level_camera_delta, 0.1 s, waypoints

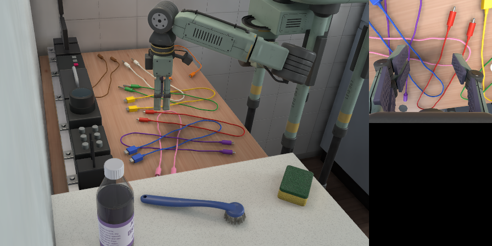R -29 601 1012, 1 100 0, -12 0 99, 65. Base. Camera 714, 4 56 83, 100 -7 0

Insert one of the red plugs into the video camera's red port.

R480519519500510501466 B500500500
